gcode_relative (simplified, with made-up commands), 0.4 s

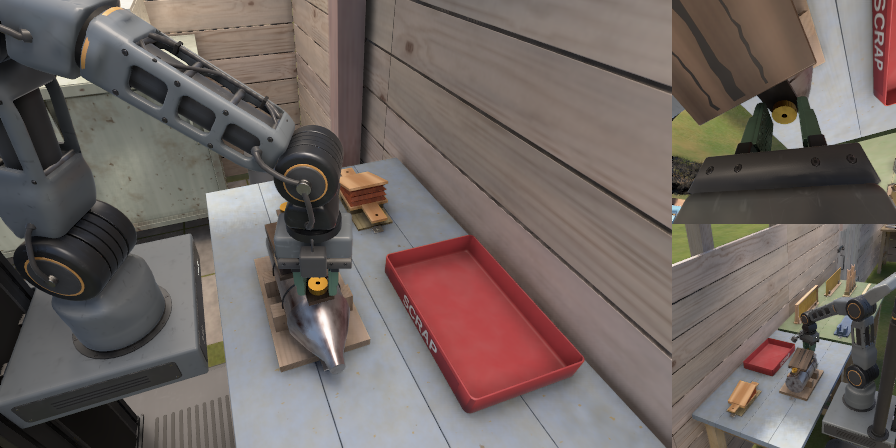R 375 -144 162, 0 0 -100, 94 -33 0, 33. Camera 290 -488 564, 24 73 -64, 95 -32 -1

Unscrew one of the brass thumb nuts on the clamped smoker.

G91 G1 X0.0 Y0.0 Z0.0 A0.1 B-0.3 C-47.4 S33.2
